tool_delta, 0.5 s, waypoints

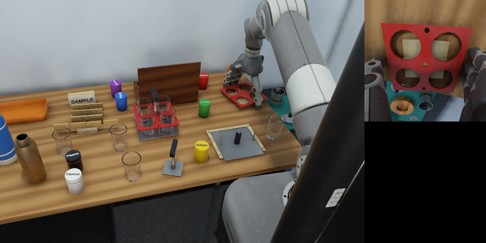R 293 729 1095, 0 100 0, -50 0 86, 152, tips 0 -92 176, 30 91 178, 0 91 178, -30 91 178. Base. Camera 761, 3 64 77, 100 -4 0

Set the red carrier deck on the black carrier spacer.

R501500503500500500496t500507502i500498501m500498501r500498501 B500500500
